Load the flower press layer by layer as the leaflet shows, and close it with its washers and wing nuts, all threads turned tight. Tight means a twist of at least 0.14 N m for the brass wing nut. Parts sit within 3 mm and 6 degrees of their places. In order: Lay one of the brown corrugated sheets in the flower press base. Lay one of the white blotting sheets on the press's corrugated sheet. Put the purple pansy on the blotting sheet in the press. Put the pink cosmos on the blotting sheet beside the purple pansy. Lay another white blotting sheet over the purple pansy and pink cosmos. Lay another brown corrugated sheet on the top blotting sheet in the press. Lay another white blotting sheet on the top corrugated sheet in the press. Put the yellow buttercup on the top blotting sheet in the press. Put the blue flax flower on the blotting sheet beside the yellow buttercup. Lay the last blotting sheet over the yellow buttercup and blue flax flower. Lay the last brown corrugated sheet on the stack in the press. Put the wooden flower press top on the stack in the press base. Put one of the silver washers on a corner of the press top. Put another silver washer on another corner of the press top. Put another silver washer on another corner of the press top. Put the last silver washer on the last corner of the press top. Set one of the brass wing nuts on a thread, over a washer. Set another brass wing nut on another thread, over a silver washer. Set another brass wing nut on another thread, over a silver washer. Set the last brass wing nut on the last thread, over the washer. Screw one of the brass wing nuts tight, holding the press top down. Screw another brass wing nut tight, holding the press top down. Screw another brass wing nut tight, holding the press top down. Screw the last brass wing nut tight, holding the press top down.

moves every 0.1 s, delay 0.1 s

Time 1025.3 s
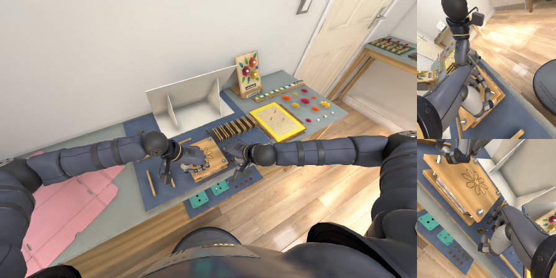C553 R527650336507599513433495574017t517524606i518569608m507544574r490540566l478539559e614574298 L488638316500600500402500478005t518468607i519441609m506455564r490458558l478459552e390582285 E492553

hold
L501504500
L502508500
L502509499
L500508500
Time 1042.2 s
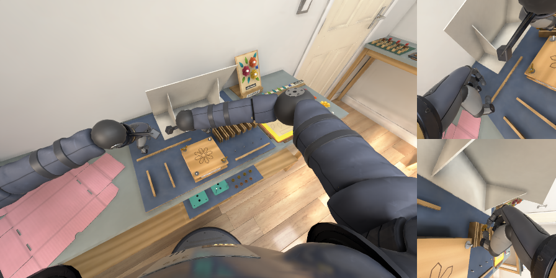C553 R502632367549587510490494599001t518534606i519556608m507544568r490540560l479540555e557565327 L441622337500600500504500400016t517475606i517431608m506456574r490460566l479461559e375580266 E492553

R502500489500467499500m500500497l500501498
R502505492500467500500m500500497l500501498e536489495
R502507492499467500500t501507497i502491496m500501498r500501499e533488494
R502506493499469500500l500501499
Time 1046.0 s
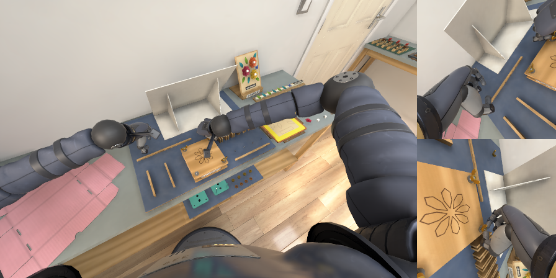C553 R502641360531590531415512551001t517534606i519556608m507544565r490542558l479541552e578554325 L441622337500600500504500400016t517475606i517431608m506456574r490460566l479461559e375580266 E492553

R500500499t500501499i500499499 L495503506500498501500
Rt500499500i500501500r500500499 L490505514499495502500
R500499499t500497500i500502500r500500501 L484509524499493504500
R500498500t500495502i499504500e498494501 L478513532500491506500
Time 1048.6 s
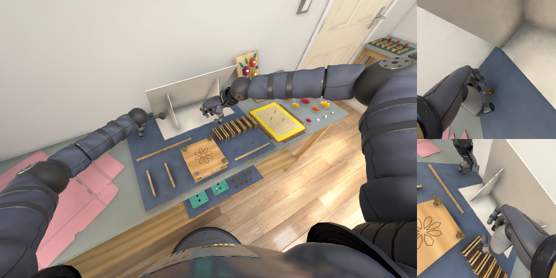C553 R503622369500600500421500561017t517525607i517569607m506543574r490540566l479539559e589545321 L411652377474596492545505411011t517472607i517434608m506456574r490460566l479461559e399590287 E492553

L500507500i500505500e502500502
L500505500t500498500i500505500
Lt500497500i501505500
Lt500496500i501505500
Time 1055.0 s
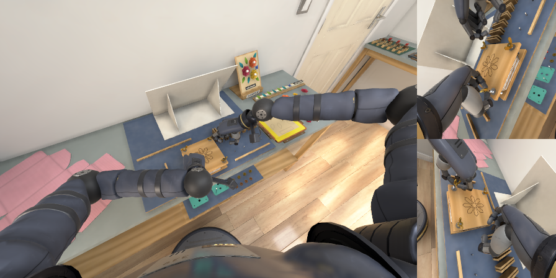C553 R517632345500600500402500522017t517525607i517569607m506543574r490540566l479539559e606552310 L486639316474596506494505400001t518466606i518444608m507455563r490457556l478458551e416603288 E492553

Lm500500502
hold
hold
L501500499501500503500
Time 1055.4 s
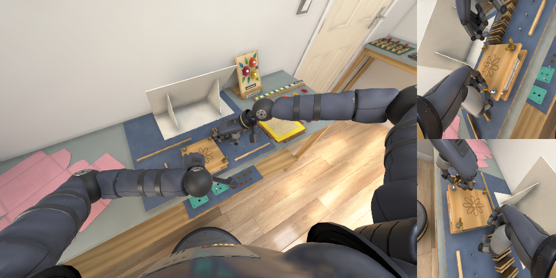C553 R517632345500600500402500522017t517525607i517569607m506543574r490540566l479539559e606552310 L486639316474596506494505400002t518466606i519444608m507455565r490457557l478458552e416603288 E492553

L501500499502500507500
L502499499502501509500e514492513
L506499498502502509500e517473529
L505499499502501509500l501501501e524442547
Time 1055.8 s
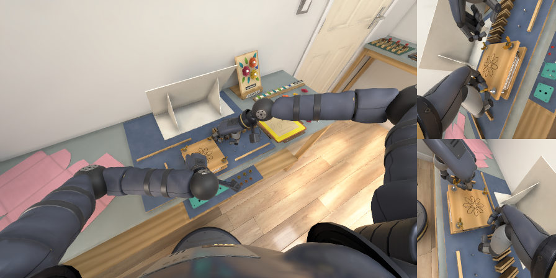C553 R517632345500600500402500522017t517525607i517569607m506543574r490540566l479539559e606551311 L486639316465593509493507400002t518466606i519444608m507455565r490457557l478458552e420602291 E492553

L500500500502499511500t500496498i501505497l501500500e531434545
L499500501502498514500t500495498i501506497m500500499r500500499e539444532
L501500499502499515500t500494497i501506496e545456521
R500500499 L502500499503500515500i501507496l500500499e545464514
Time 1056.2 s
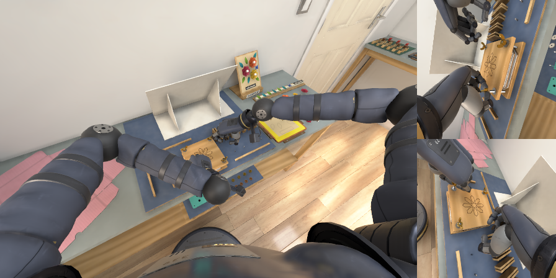C553 R517632345500600500402500522017t517525607i517569607m506543574r490540566l479539559e606552310 L487639316449585512492509401001t518466606i519444608m507455564r490457557l478458552e433579307 E492553

L502500499502500512500t500493497i501508496m500500499r500499499e539474507
L502500500501500509500t500495498i501505498e528482503
L501499500501500505500t500496498m500500499
Lt501497499i501503498
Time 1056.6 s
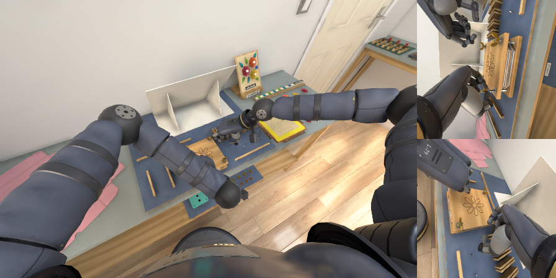C553 R517632345500600500402500522017t517525607i517569607m506543574r490540566l479539559e606552310 L487638316436575515490511401001t518466606i519444608m507455563r490457556l478458551e449566311 E492553

Lt500497499m500500501r500501501l500500501
Li500504498
Lm500500502l501500501
L499500500498500497500
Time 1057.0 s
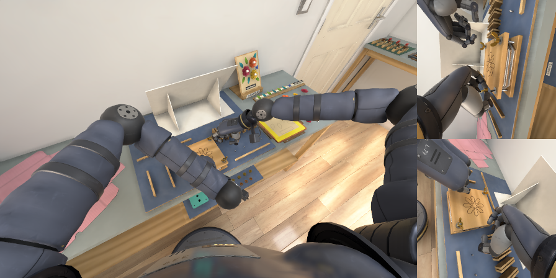C553 R517632345500600500402500522017t517525607i517569607m506543574r490540566l479539559e606552310 L487638316435575515490511401002t517466607i519444608m507455564r490458557l478458552e450566311 E492553

L499500500497500494500
L498500500497500490500e476506500
L497500500496500488500
L496500500495500487500
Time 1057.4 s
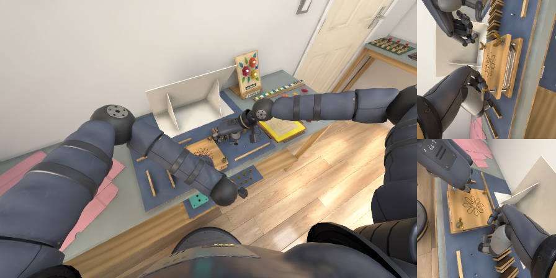C553 R517632345500600500402500522017t517525607i517569607m506543574r490540566l479539559e606551310 L486638316444582512491508401002t517466607i518444608m507455565r490458557l479459552e445566312 E492553

L497500500496500486500
L498501500496500488500
L498500500497500492500
L499500500498500496500
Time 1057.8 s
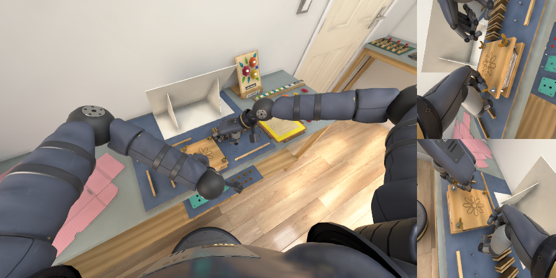C553 R517632345500600500402500522017t517525607i517569607m506543574r490540566l479539559e607551310 L486639316459591506492503400002t517466607i518444608m507455565r490458557l479458552e433566311 E492553

hold
hold
L501501500501500503500
L502501500502500508500
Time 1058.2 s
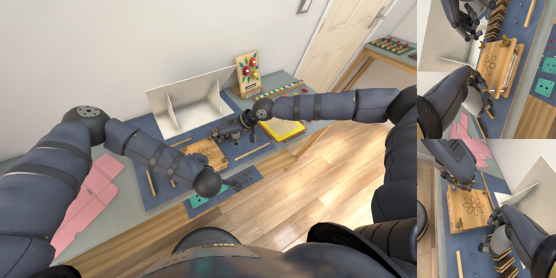C553 R517632345500600500402500522017t517525607i517569607m506543574r490540566l479539559e606551310 L486639316461592505492502400002t517466607i518444608m507455565r490458557l479458552e430566311 E492553

L503502500503500512500
L504502499504500514500e526512499
L504503499504500515500e526516497
L504503499503500515500e532503499
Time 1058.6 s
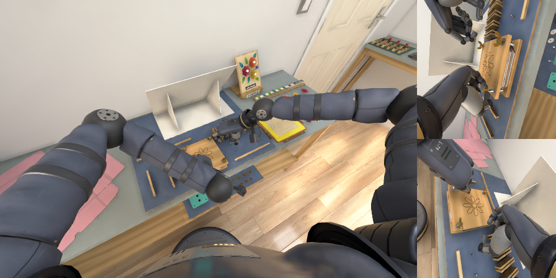C553 R517632345500600500402500522017t517525607i517569607m506543574r490540566l479539559e606552310 L487640316445583509491506401002t517466607i518444608m507455565r490458557l479458552e439569311 E492553

L504503499503500515500e541488501
L504502500504500514500e544482500
L503502500503500512500e536486498
L502501500502500509500e526491497
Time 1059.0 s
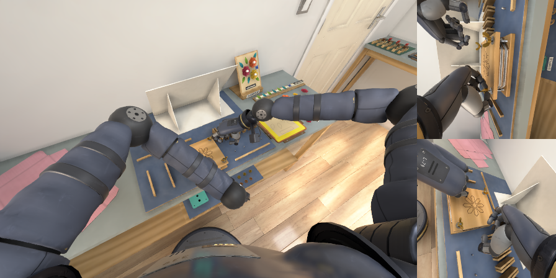C553 R517632345500600500402500522017t517525607i517569607m506543574r490540566l479539559e606551310 L487640316427567513490509401002t517466607i518444608m507455565r490458557l479458552e458565311 E492553

L501500500
hold
L500500500500500500500
hold
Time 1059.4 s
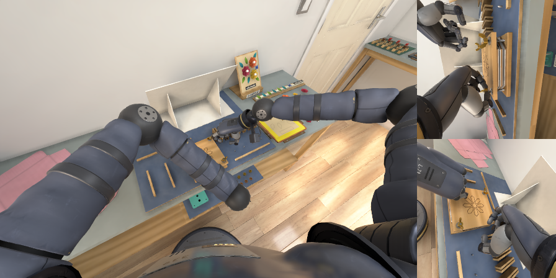C553 R517632345500600500402500522017t517525607i517569607m506543574r490540566l479539559e607551310 L488640316425564514490509401002t517466607i518444608m507455565r490458557l479459552e462564310 E492553

hold
hold
L499499500498500496500e488502502
L497499500497500490500e474505504
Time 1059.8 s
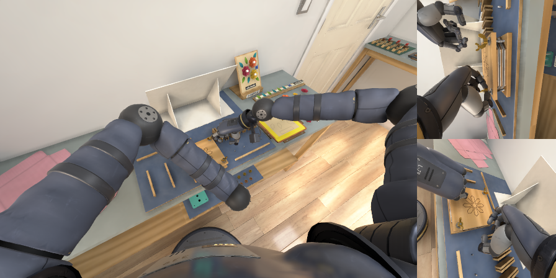C553 R517632345500600500402500522017t517525607i517569607m506543574r490540566l479539559e606551310 L488640316425565514489509401002t517466607i518444608m507455565r490458557l479459552e461565310 E492553

L495498500495500484500e458509504
L494497501493500480500e447511502
L494497502493499477500t501496498e445505500
L494498502493499478500i501505498e451501497
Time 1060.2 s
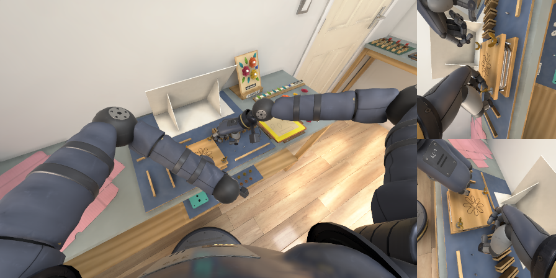C553 R517632345500600500402500522017t517525607i517569607m506543574r490540566l479539559e606551310 L487640316443582507491503400002t517466607i519444608m507455565r490458557l479458552e445568311 E492553

L495498502494500483500t500495497i501505497m500500499l500500499e458502495
L497500501496500488500t500494497i501506497r500499499e470505494
L499504500498500494500t500496498i501504498
L500506500500500498500t500497499
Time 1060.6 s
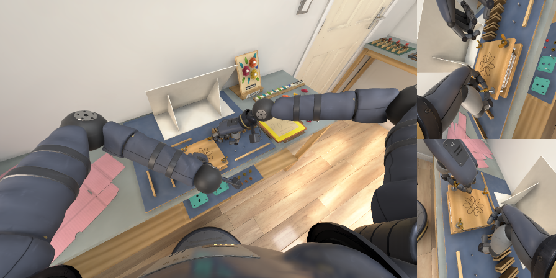C553 R518632345500600500402500522017t517525607i517569607m506543574r490540566l479539559e607552310 L487640316464593501492498400001t518466606i519444608m507455564r490457557l478459551e428569310 E492553

L500507499m500500501r500500501l500500501
L500507500r500501501
hold
hold
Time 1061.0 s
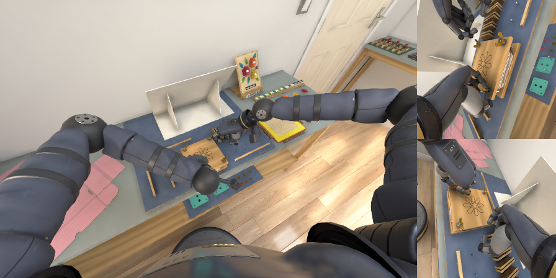C553 R517632345500600500402500522017t517525607i517569607m506543574r490540566l479539559e606552311 L486643316464593501492498400002t517466607i519444608m507455565r490458557l478459552e427571309 E492553

Lt500496497
hold
R500500500500499500500 Lt500496498i500503499
R499498501500496502500 Lt500499500i500501500
R499496501499493504500 L500499501t500501500i500499500
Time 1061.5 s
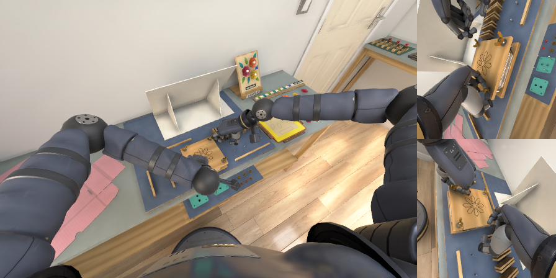C553 R517632345500600500402500520017t517525607i517569607m506543574r490540566l479539559e606552311 L486643316464593501492498400002t517467607i519444608m507455565r490458558l478459552e427571309 E492553

R499493502497489507500 L500498501t500502500i500498500
R498491504496484510500 L500497500t500504501i500496500
R497489505496480512500 L500496500t500505501i500496500
R496488504496479513500 L500493500t499509500i498489500m500501504r500502503l500500501
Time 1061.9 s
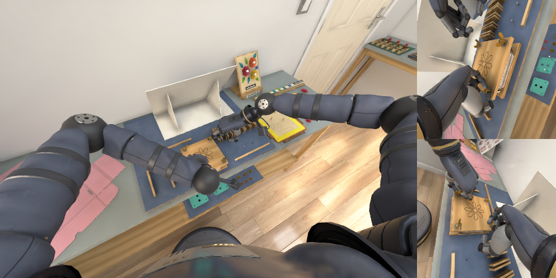C553 R516628346486599493401486498017t517525607i517569607m506543574r490540566l479539559e607560309 L486642316464593501492498400009t518471608i519440608m507455565r490458558l478459552e427571309 E492553

R496488504497480513500 L499486500t499505499m500501507r500503504l501503503
R496489503497483511500 L499479500500502499500t500501498m500501507r500501506l500501503
R497492502498487508500 L497474501500508496500m500500505e483477501
R498495502498492505500 L494472503499514493500r500499503l500500502
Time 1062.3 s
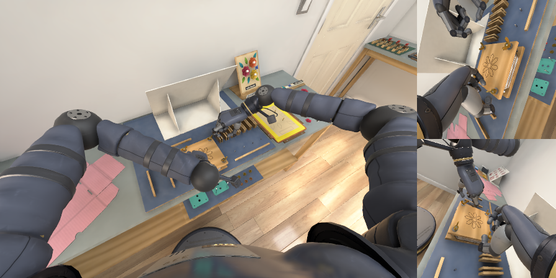C553 R514623347473595484408470474017t517525607i517569607m506543574r490540566l479539559e602567311 L486634317467594503487498401017t517475607i517431608m507456573r490460564l478460555e423565309 E492553

R499498501499496503500 L491474506499521490500r500500502
L489478507500526487500r500500502l501500502
R499500499 L488482507500528485500
L488485508499529485500l500500502e439480462
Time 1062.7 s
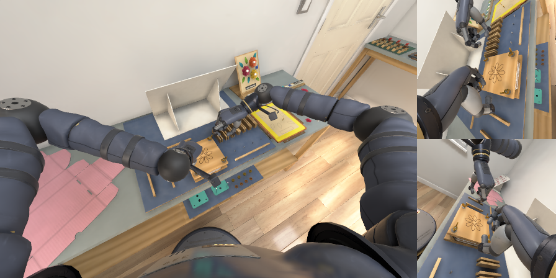C553 R514623348471594482410467471017t517525607i517569607m506543574r490540566l479539559e601567312 L483625319483598510458502409017t517475606i517431608m507456574r490460566l478460557e407556304 E492553

Re500495501 L488490509499529485500e447483461
L488494509500529485500e457485461
L488499509500529485500e472480471
L489503509499529485500l501501501e491470487
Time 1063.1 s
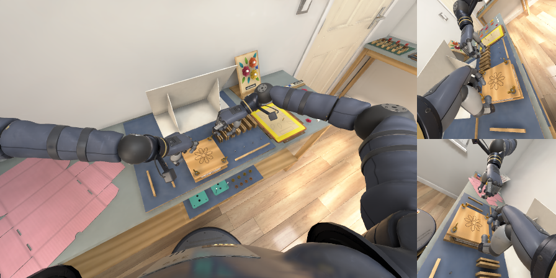C553 R514623348471594482410467471017t517525607i517569607m506543574r490540566l479539559e601566312 L479621323508599512425514435017t517475606i517431608m507456574r490460566l478460559e384549289 E492553

L490504510499526486500
L491503512500521488500
L492501510500515491500e526467516
L495501504500511494500e513492509
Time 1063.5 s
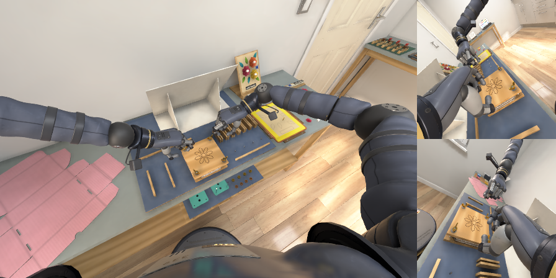C553 R514623347471594482410467471017t517525607i517569607m506543574r490540566l479539559e601566312 L475622327531595504411530466016t517475606i517431608m507456574r490460566l479461560e390529290 E492553

L497502500e503501503
L498501499499502499500e502502502
L500500500
hold
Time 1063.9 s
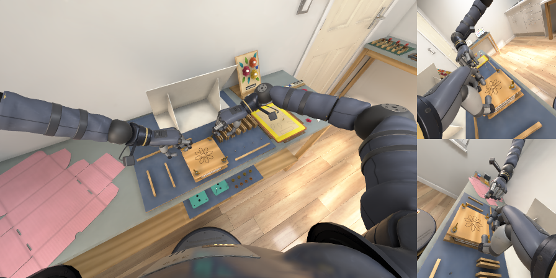C553 R514623348472594482410467471017t517525607i517569607m506543574r490540566l479539559e602566312 L475623327534594501410533471016t517475606i517431608m507456574r490460566l479461560e392529291 E492553

hold
hold
Lt504498501i500497502m500500502
Lt525485503i499480508m499501515r500501505l500500501
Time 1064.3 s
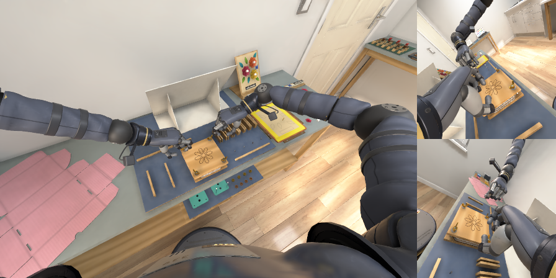C553 R514623348472594482410467471017t517525607i517569607m506543574r490540566l479539559e601566312 L475623327534594501410533471016t517475606i517431608m507456574r490460566l479461560e391529291 E492553

Lt543467496i502452505m497472545r499493532l500500514
Lt543450482i504438490m497419543r494453553l492478540
Lt521443469i510452482m499399512r494408532l482436536
Lt496451469i508480488m501426485r494410499l478421508
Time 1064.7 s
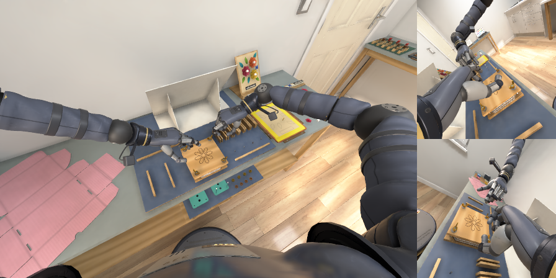C553 R514623348472594482410467471017t517525607i517569607m506543574r490540566l479539559e601566312 L475623327534594501410533471033t567435599i519372609m503402627r488434616l476451592e391529291 E492553

Li506492492l488442485
Lt493491494i501500500m500494495r499484489l498481489
Lt497507507i494521517m499521512r500506504l501496496
Lt494522514i490554529m499569515r502547518l502516510
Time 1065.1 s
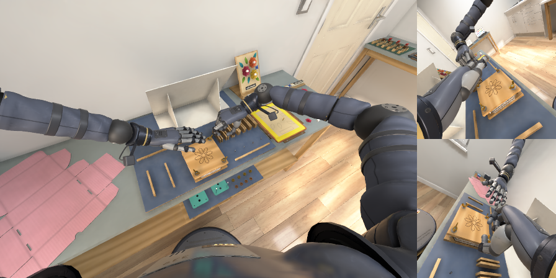C553 R514623348472594482410467471017t517525607i517569607m506543574r490540566l479539559e601566312 L475623327534594501410533471026t560398574i526360601m504353609r483361603l459382590e391529291 E492553

Lt483536513i493580521m501595481r505587496l510557510
Lt471543502i498569506m503574454r506583458l517576481
Lt471536497i501539497m502532456r505546451l514556463
Lt482522494i501513497r502511471l510519463
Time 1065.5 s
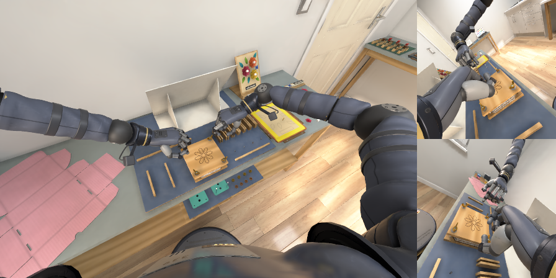C553 R514623348472594482410467471017t517525607i517569607m506543574r490540566l479539559e601566312 L475623327534594501410533471000t536439586i517444627m505454587r489457586l472454587e391529291 E492553

Lt492509497i500504499m500501493
Lt496502497r500500494l501500494
Rt504502501i499503502m500500502 Lt498501498l500500498
Rt525515503i499521508m500499515r500499507l500500501
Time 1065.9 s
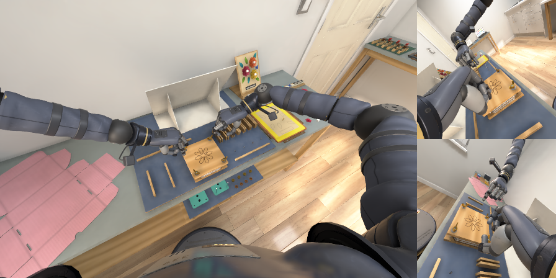C553 R514623348472594482410467471017t518525607i517570608m506543574r490540566l479539559e601566312 L475623327534594501410533471000t523455583i517451625m506457574r490460567l478461560e391529291 E492553

Rt543534495i501549505m498528545r498507532l499500516 Lt499501498
Rt543550481i508558494m497581543r494547553l492521540 Lt499500498
Rt521556469i510548482m499601512r491592532l483565536
Rt496548469i508520489m501574485r493590499l480578508 Lt499500499
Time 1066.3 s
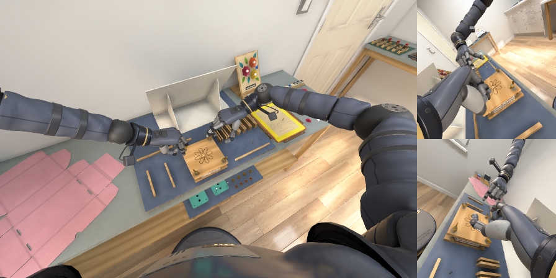C553 R514623348472594482410467471032t567566598i521626610m503598627r485566616l476549592e601566312 L475623327534594501410533471000t522456581i517452625m506457574r490460566l478461560e391529291 E492553

Rt488529481i504509492r499555477l486556486
Rt494510492i500499501m500506495l495522485
Rt497493506i494479517m499480512r501497502l499504497
Rt494477514i490446528m499433515r503451520l502484510
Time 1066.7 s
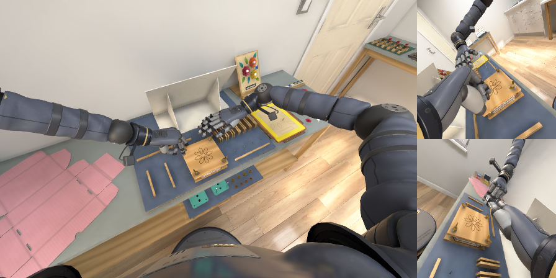C553 R514623348472594482410467471023t560601575i524634606m504642612r482640602l457620588e601566312 L475623327534594501410533471000t521456580i517452625m506457574r490460566l478461560e391529291 E492553

Rt482464514i493421520m501405482r506410500l512441512
Rt470457503i498433506m503425456r507414460l519424480
Rt470464494m502467458r504453451l515444462
Rt482479494l510481466
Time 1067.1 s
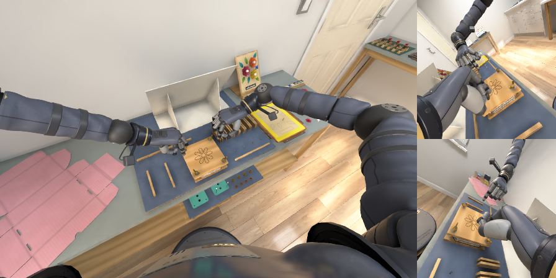C553 R514623348472594482410467471000t536560587i517556627m505546588r489543587l472545586e601566312 L475623327534594501410533471000t521456580i517452625m506457574r490460566l478461560e391529291 E492553

Rt491490498i500495499m500498493
Rt497498497i500498499m500500495r500500494l501499494
R496502497t498498499i500497499l500500495 L503502498
R488507493t499499498i500499500 L510505494e495513500
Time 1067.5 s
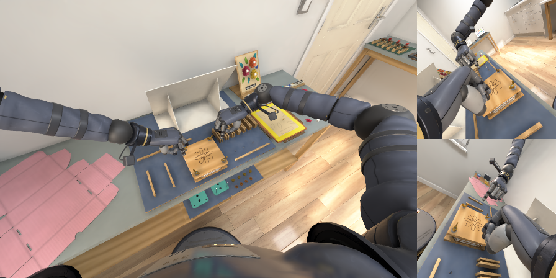C553 R514623348472594482410467472000t522544582i517548625m506543575r490540568l478538562e601566312 L475623327534594501410533471000t521456580i517452625m506457574r490460566l478461560e391529291 E492553

R477513488i500501500 L518510489e495523502
R466519482i500501500 L526515485501500500500e497532505
R463524480 L529519484e499539506
R468527483i500499500 L526522486e501543505
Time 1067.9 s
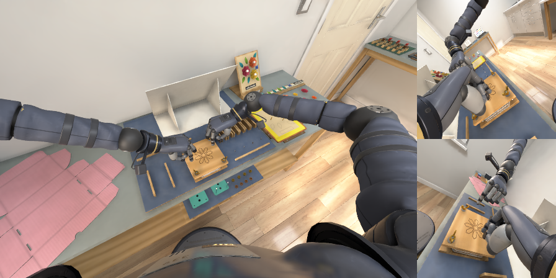C553 R502629341472594482410467471000t521544581i517548624m506544574r490540566l478539559e597569314 L484628322534594502410533471000t521456580i517452625m506457574r490460566l478461560e390538293 E492553

R479528489i500498500 L518523490e501537503
R491525495i500499500 L508520496e502525502
R499521499i500501500 L502513499e501515500
R501517500 L500506500e500508499
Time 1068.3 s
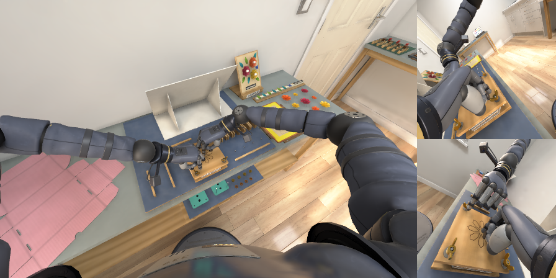C553 R495640337472594482410467471000t521544581i517547624m506544574r490540566l478539559e591575316 L490637319534594502410533471000t521456580i517452625m506457574r490460566l478461560e391552294 E492553

R501514500500500499500 Le499502499
R501514499i500501500
Ri500501500
Ri500501500
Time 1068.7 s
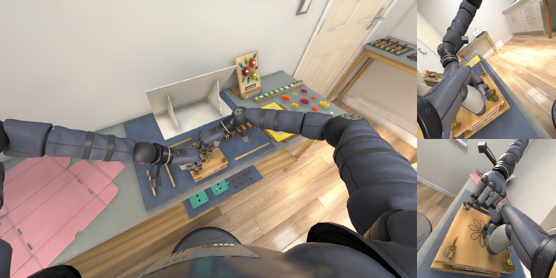C553 R494641339471594482410466472000t521543581i518545624m506544574r490540566l478539559e590577316 L490638320534594502410533471000t521456580i517452625m506457574r490460566l478461560e391554295 E492553

hold
Ri499501501
hold
Ri499504501 L499501503
hold
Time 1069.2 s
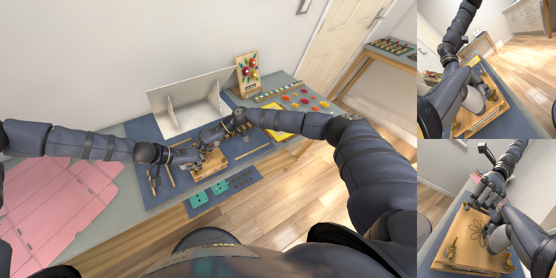C553 R494641339470594482410466472000t521543581i517546624m506544574r490540566l478539559e590577317 L490638320534594502410533471000t521456580i517452625m506457574r490460566l478461560e390554295 E492553

Ri499504501 L500501503
Ri498506502
Ri498506502
hold
